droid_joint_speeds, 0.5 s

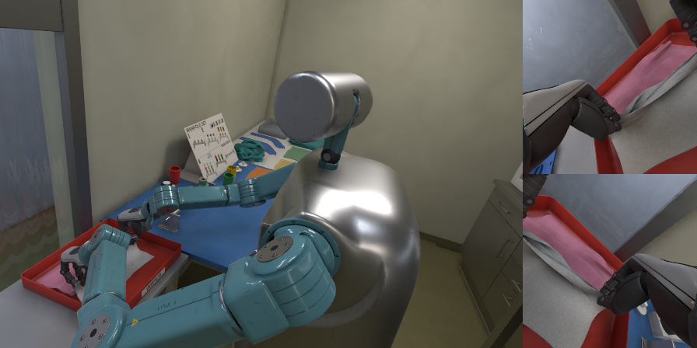R joints 49 18 -58 79 13 -66 54, 592 -104 49, 9 0 -100, 100 -1 9, 0, tips 16 30 124, 21 45 124, 3 44 124. L joints 54 19 -66 78 16 -65 60, 591 92 47, 9 0 -100, -100 0 -9, 0, tips 15 -31 124, 21 -45 124, 3 -45 124. Torso joints 383. Base. Camera 40 570 724, 20 -89 -41, -94 -30 17

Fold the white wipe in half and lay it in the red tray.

[0.06, -0.12, 0.00, -0.36, 0.02, 0.20, -0.08, 1.00, 0.000, 0.000, 0.000, 0.000, 0.000, 0.000, 0.000, 0.000, 0.000, 0.04, -0.13, 0.00, -0.36, 0.04, 0.19, -0.10, 1.00, 0.000, 0.000, 0.000, 0.000, 0.000, 0.000, 0.000, 0.000, 0.000, 0.000, 0.000, 0.000, 0.000]
